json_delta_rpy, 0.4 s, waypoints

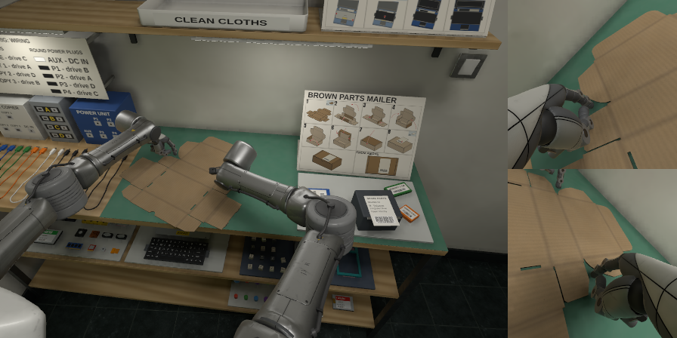R 762 -124 860, -16 -4 -99, 95 26 -16, 0, tips 27 85 102, 31 118 131, 6 43 70, -11 41 63. L 879 186 861, -17 4 -99, -95 26 17, 0, tips 27 -85 102, 31 -119 131, 6 -44 70, -11 -40 64. Base. Camera 54 -270 1661, 71 8 -70, 11 -99 0

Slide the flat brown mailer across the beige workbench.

{"right": {"position": {"x": -7.0, "y": -0.4, "z": 0.6}, "rotation": {"roll": -0.3, "pitch": 0.6, "yaw": 0.0}, "thumb": {"thumb_x": 0.1, "thumb_y": 0.0, "thumb_z": 0.7}, "index": {"index_x": -0.4, "index_y": 0.6, "index_z": 0.5}, "middle": {"middle_x": 0.2, "middle_y": -0.2, "middle_z": -1.5}, "ring": {"ring_x": 0.1, "ring_y": -0.1, "ring_z": 0.8}}, "left": {"position": {"x": -14.8, "y": 1.7, "z": -0.8}, "rotation": {"roll": 0.1, "pitch": 0.4, "yaw": 0.0}, "thumb": {"thumb_x": 0.3, "thumb_y": -0.4, "thumb_z": 0.2}, "index": {"index_x": 0.2, "index_y": 0.9, "index_z": 0.5}, "middle": {"middle_x": 0.7, "middle_y": -0.3, "middle_z": -1.1}, "ring": {"ring_x": 0.0, "ring_y": 0.0, "ring_z": -0.1}}, "base": {"forward": -0.1, "left": 0.1, "turn_left": 0.0}}
